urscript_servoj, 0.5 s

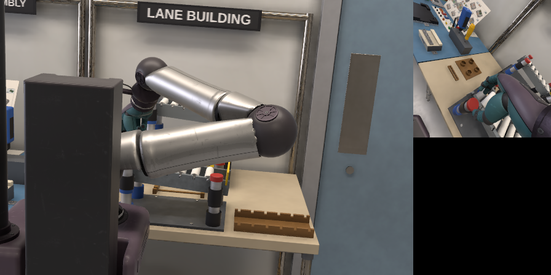R joints 95 73 122 133 -69 65 24, 366 -20 1052, 0 2 -100, 91 42 1, 46, tips 15 16 125, 23 77 125, 6 77 125, -10 40 66, -21 39 59. Torso joints 681. Camera -931 -210 1408, 97 -1 -23, 1 -100 7
servoj([1.6547, 1.2806, 2.1363, 2.3286, -1.2034, 1.1363, 0.4129])
rq_move(132)
set_thumb([0.015, 0.016, 0.125])
set_index([0.023, 0.077, 0.125])
set_middle([0.006, 0.077, 0.125])
set_ring([-0.010, 0.040, 0.066])
set_little([-0.021, 0.039, 0.059])
set_torso([0.681])

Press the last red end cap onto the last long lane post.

servoj([1.5959, 1.0193, 2.1068, 2.4023, -1.4289, 0.9930, 1.0683])
rq_move(133)
set_index([0.023, 0.078, 0.125])
set_middle([0.006, 0.078, 0.125])
set_little([-0.021, 0.040, 0.059])
